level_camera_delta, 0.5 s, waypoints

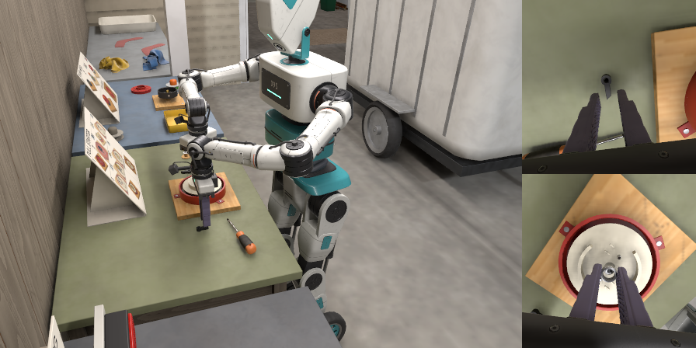R -214 796 1383, -1 100 0, 68 0 74, 23. L -181 847 1186, 0 100 0, -30 0 95, 26. Base. Camera 1745, 0 50 87, 100 0 0

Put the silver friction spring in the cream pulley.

R500512500500500499490 L500500500500500500500 B500500500
